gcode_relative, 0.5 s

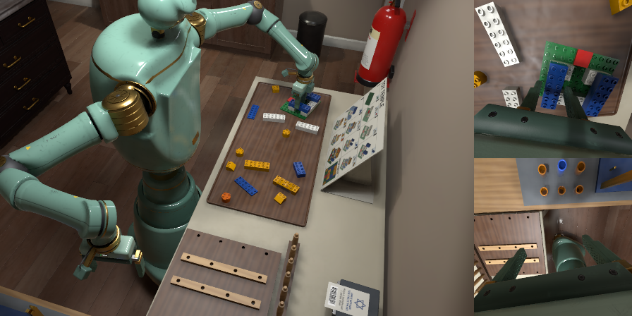R 158 -562 225, 0 0 -100, -99 -17 0, 110. L 465 456 60, 0 1 -100, 33 94 1, 44. Base. Camera 546 -927 1091, -18 68 -72, 96 28 2

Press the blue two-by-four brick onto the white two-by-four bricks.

T2 G91 G1 X14.8 Y-81.0 Z31.4 A0.1 B-0.3 C-10.4 S43.6
